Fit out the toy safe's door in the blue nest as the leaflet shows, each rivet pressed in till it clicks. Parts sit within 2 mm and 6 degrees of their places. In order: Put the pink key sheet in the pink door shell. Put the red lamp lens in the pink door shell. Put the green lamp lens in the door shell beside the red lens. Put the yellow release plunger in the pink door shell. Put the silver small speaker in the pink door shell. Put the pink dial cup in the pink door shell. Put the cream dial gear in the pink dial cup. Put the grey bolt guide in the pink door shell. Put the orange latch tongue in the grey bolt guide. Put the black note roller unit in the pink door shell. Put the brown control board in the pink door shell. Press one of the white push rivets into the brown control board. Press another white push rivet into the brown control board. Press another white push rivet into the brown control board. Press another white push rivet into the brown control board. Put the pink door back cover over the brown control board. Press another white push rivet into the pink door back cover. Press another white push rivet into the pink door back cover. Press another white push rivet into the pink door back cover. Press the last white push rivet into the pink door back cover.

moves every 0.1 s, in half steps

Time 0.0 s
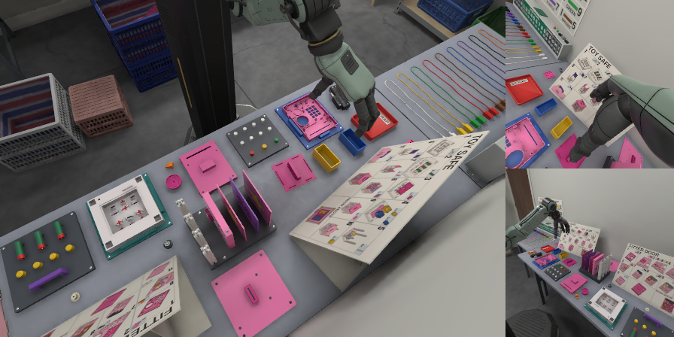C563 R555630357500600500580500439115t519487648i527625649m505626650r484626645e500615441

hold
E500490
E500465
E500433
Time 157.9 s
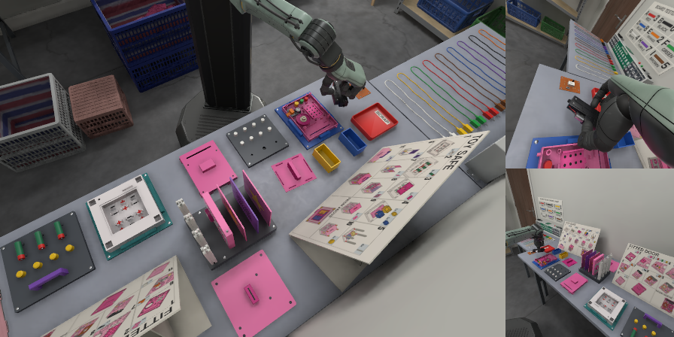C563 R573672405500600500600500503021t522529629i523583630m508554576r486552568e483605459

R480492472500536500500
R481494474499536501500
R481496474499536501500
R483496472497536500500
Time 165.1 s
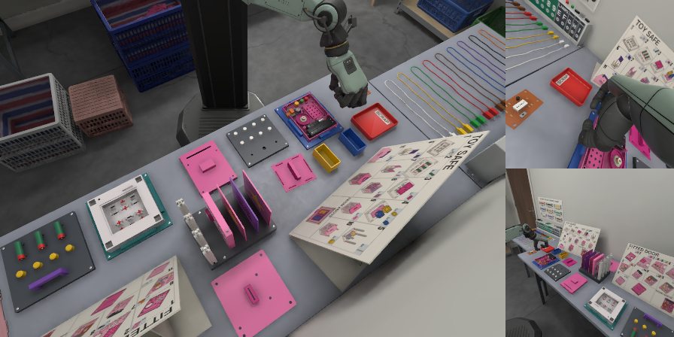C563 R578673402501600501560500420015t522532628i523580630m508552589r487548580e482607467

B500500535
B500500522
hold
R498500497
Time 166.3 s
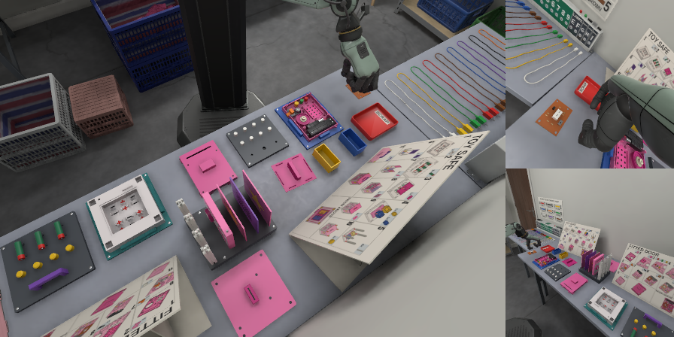C563 R590674417500600500556500417015t522532628i523580630m508552589r487548580e488606469

R532512546500512500500
R520514530500508500500
R508514514
R502510503
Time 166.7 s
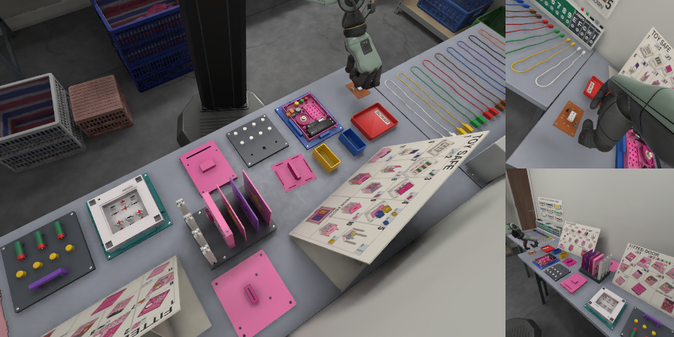C563 R593677423500600500552500415015t522532628i523580630m508552589r487548580e492606470

hold
hold
hold
R504506502
R510514506501502502500
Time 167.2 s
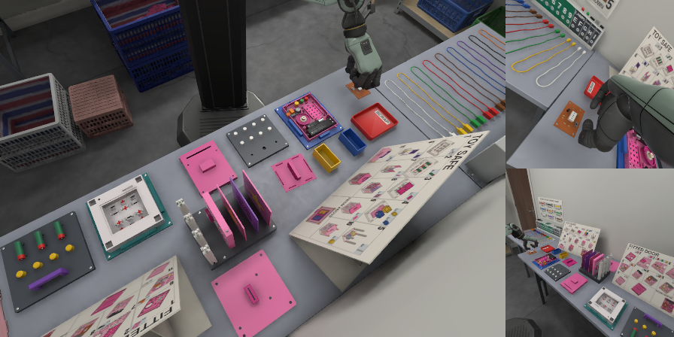C563 R594678423500600500552500415015t522532628i523580630m508552589r487548580e493606470

R514518508
R517520509
R515526510
R513526506502502499500
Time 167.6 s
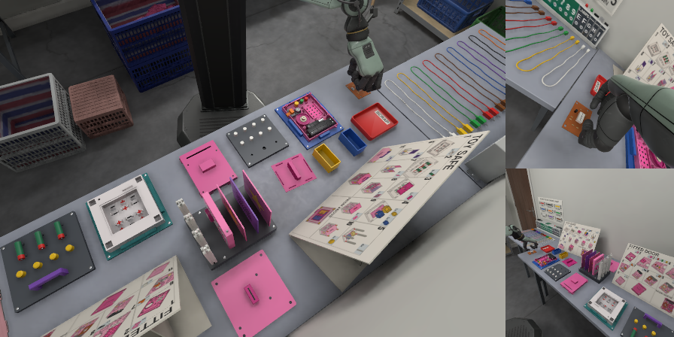C563 R597683425499600500552501414015t522532628i523580630m508552589r487548580e497604469

R506524503
R501520502
R500516500
R500510500
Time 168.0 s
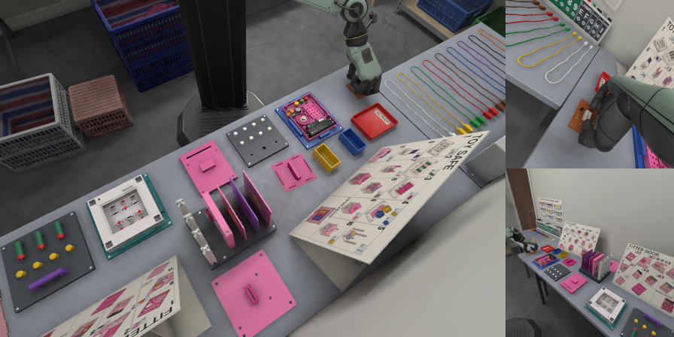C563 R598688426500600501551501414015t522532628i523580630m508552589r487548580e500604469

R500504500
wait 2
Rt500501500i500499500
Rt500505500i501496500
hold
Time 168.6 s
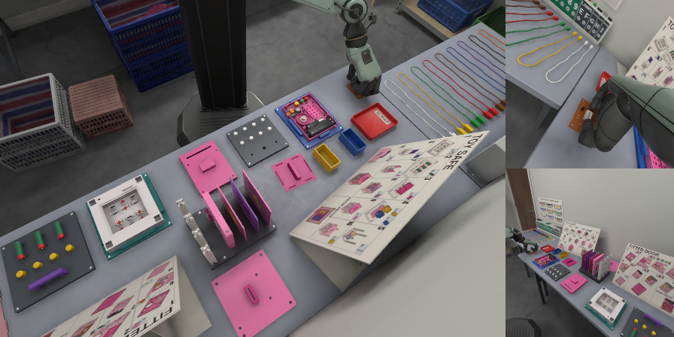C563 R598688426500600501551501414013t522533628i523579630m508552589r487548580e500603469

Ri500496500
Rt500502500i500496500
Ri500496500
Rt500502500i501496500
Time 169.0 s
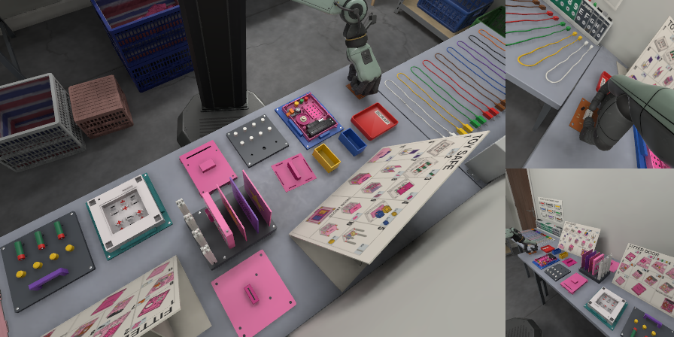C563 R598688426500600501551501414006t522537628i524574630m508552589r487548580e500603469

Rt500498500i500500501
Rt500501499i500499499m500500499r500500499
Rt500503498i500497498m500500497r500500497
Rt501505499i501495498m500500496r500500496
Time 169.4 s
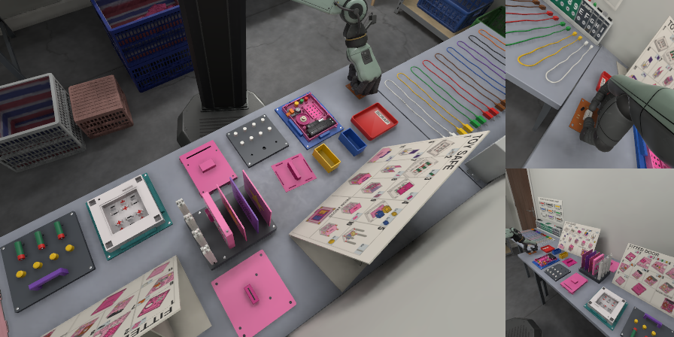C563 R598688426500600501551501414007t522537628i524573630m508552588r487548579e500603469

Rt500505498i501494498m500500496
Rt500506498m500500496r500500496
Ri501493497m500500496
Rm500500496r500500497
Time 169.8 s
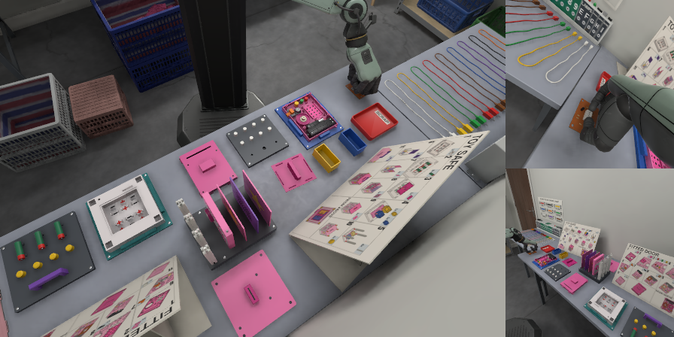C563 R598688426500600501551501414006t522537629i524573631m508552583r487548574e500603469

Rm500500496r500501497
R500492500
R497478499m500500497r500501497
R486464492
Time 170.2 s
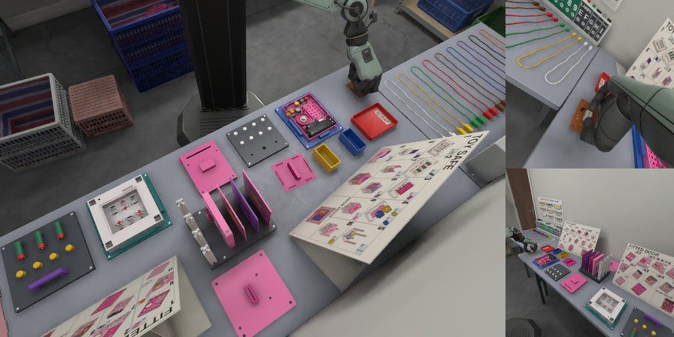C563 R598686426500600501551501414006t522537629i524572631m508552579r487549570e499604469

R473456481t501507497i501494497m500501498r500501498
R450460467
R432468454m500502498r500502499
R420478447500502500500
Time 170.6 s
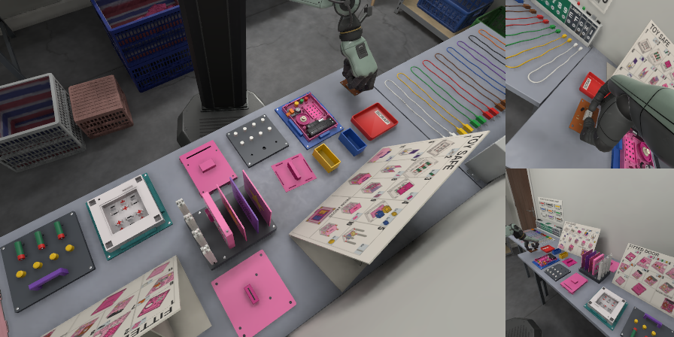C563 R588677419500600501551501414007t522537629i524572631m508554576r486551568e488606470

R418484446
R419488448
R420488447
R420490447500502500500
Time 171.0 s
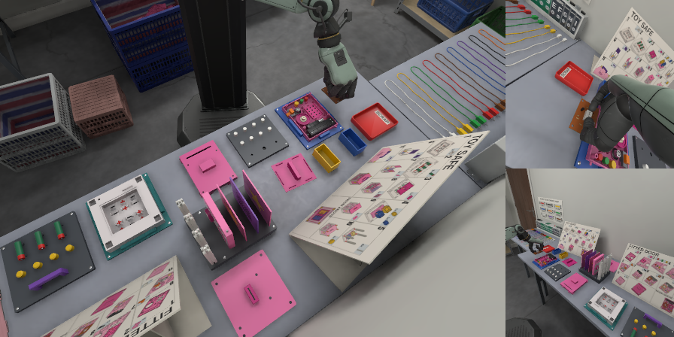C563 R569674407500600501550501414007t522537629i524572631m508555575r486552568e475608473

R421496449
R436508458
R455520471
R478524485
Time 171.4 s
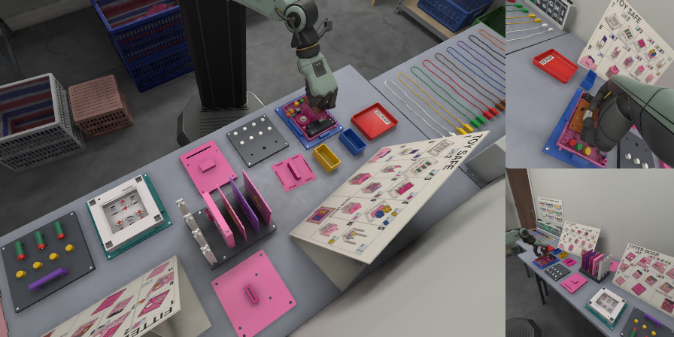C563 R555675398501600502550501413007t522537629i524572631m508555575r486552568e470608476

R493522495
R500512500
hold
hold
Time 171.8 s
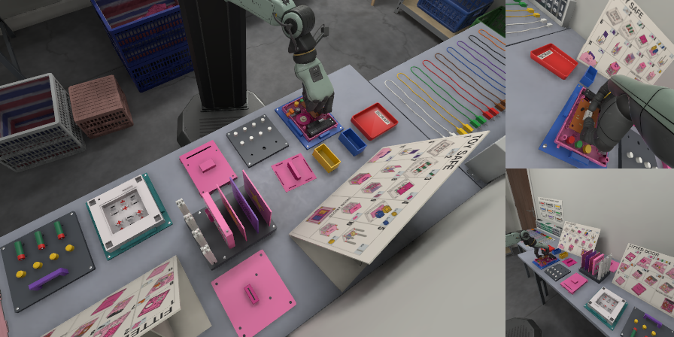C563 R554678398500600501549501413007t522537629i524572631m508555575r486552568e470608476

hold
R502502499503502501500
R503504501504502500500
R503506501504502500500
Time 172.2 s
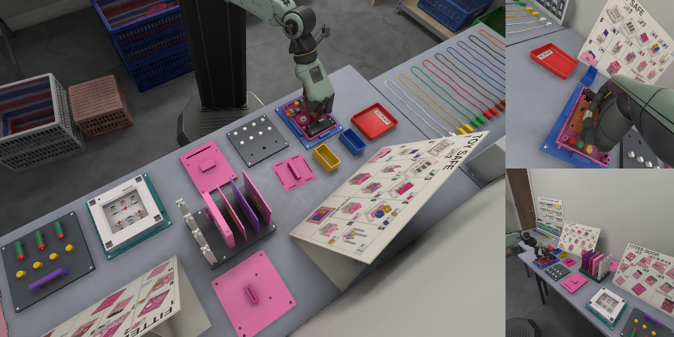C563 R554679398500600504549503413007t522537629i524572631m508555575r486552568e470608476

R503510501504502500500
R503512501
R502512499
R500510500
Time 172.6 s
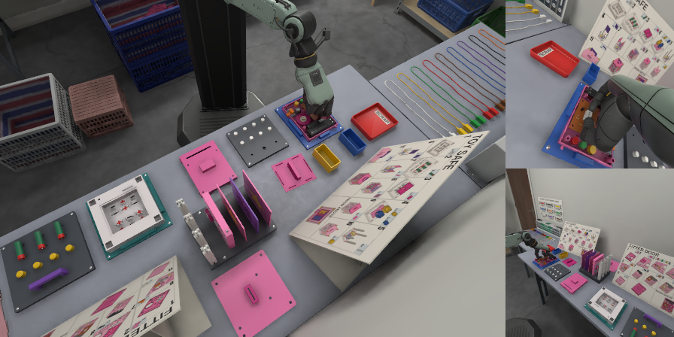C563 R555682398501600505548504412007t522537629i524572631m508555575r486552568e472608475

R500508500
R500506500
R500506500
hold
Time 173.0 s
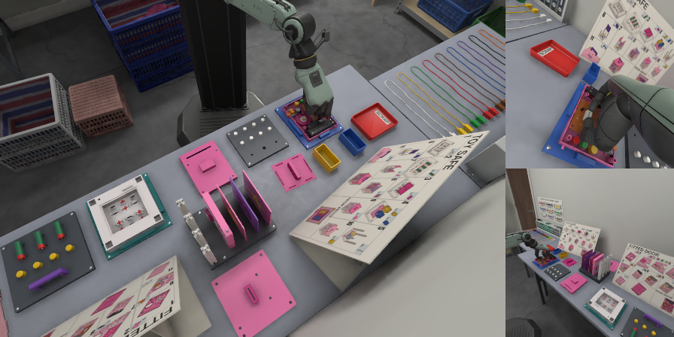C563 R555683398501600505548504412007t522537629i524572631m508555575r486552568e472608475

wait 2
R500502500t501504499i501497499
R500500500t500501500i500501500
R500498500t500499500
R500494500
